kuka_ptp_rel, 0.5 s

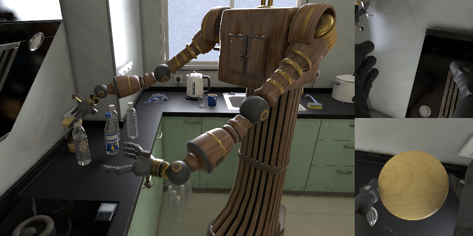R joints 32 36 42 24 -35 97, 689 -698 176, 62 -37 -69, -51 -86 1, 92, tips 0 -57 145, 23 84 143, 0 52 147, -23 87 141. L joints 42 -10 26 -83 56 -27, 737 -92 245, 46 -89 0, 89 46 1, 111, tips 0 65 145, 23 -64 146, 0 -64 147, -23 -63 147. Torso joints 930. Camera 1058 611 714, -60 -70 -39, -76 65 -1

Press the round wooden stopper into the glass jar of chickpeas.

R: PTP_REL {A1 2.52, A2 -0.96, A3 -6.14, A4 1.28, A5 3.70, A6 -3.43}
R: GRIP(76.8)
L: PTP_REL {A1 1.54, A2 -0.07, A3 -3.05, A4 1.09, A5 -0.05, A6 -1.71}
L: GRIP(111.9)
